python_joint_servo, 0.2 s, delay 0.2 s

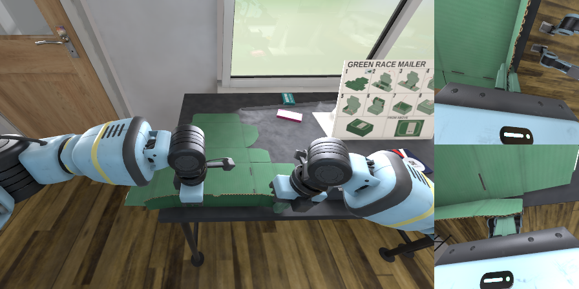R joints 76 46 -56 124 71 -95 66, 410 -167 43, 0 21 -98, 2 -98 -21, 0. L joints 106 24 -89 110 77 -90 -4, 432 55 52, 1 -1 -100, -100 -1 -1, 3. Torso joints 383. Base. Head 0 46. Camera 203 0 507, 70 0 -72, 0 -100 0
right.servo_j([1.328, 0.796, -0.984, 2.156, 1.240, -1.650, 1.146])
right.gripper.move(0.000)
left.servo_j([1.852, 0.422, -1.549, 1.915, 1.351, -1.565, -0.068])
left.gripper.move(0.003)
torso.move(0.383)
base.move(0.000, 0.000, 0.000)
head.move(0.001, 0.802)

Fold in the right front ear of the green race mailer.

right.servo_j([1.406, 0.665, -0.993, 1.921, 1.228, -1.665, 1.062])
left.servo_j([1.849, 0.421, -1.551, 1.911, 1.354, -1.565, -0.071])
left.gripper.move(0.000)
head.move(0.002, 0.801)
